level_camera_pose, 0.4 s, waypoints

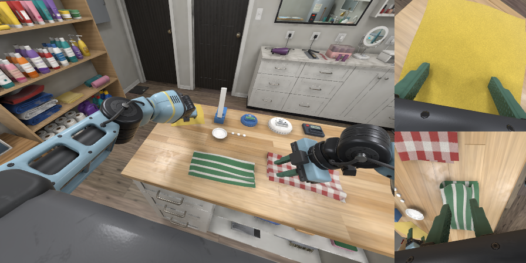R 275 412 239, -31 91 27, -9 26 -96, 30. L -69 524 643, -8 81 59, 99 0 14, 93. Base. Head 15 45. Camera 1394, 0 71 71, 100 0 0
R569603310469591527491526404030 L483631411492581559599500514093 B500500500 E500500

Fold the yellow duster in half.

L483632411492581559599500514093
